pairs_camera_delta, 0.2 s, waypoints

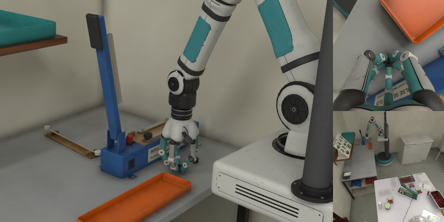R 36 157 1601, -4 94 33, -71 -26 66, 20, tips 0 -18 145, 16 -7 146, 11 14 145, -10 15 146, -16 -5 145. Base. Camera 1498, 5 -94 -33

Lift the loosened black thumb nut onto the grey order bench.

position x=+0 y=+4 z=+1 rotation rx=+0.2 ry=+0.2 rz=+0.3 grip=-1 thumb thumb_x=+0 thumb_y=-1 thumb_z=+0 index index_x=+1 index_y=+0 index_z=+1 middle middle_x=+0 middle_y=+1 middle_z=+1 ring ring_x=-1 ring_y=-1 ring_z=+0 | base forward=+0 left=+0 turn_left=+0.0
